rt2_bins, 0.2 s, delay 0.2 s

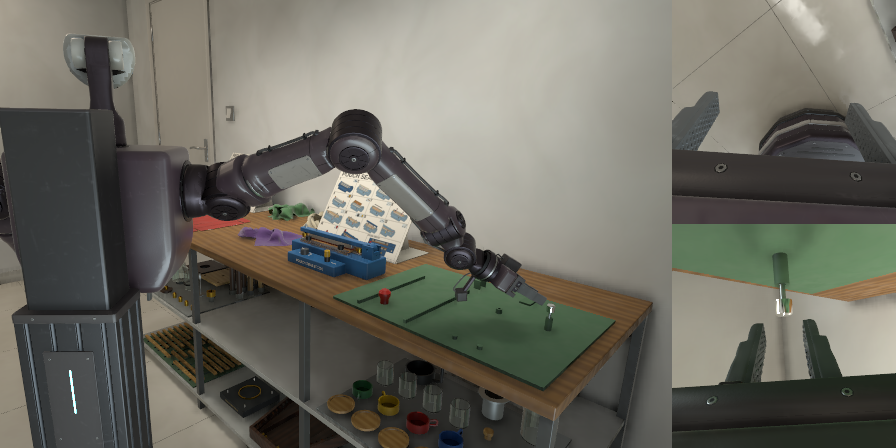R 53 -907 853, -3 -87 -50, 100 -4 0, 32. L 554 185 648, 0 0 -100, 0 -100 0, 110. Base. Camera -859 -391 1237, 97 -7 -23, -6 -100 2

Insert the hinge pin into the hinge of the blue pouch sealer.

0 127 119 123 128 128 128 172 128 128 128 128 128 128 0 128 128 128
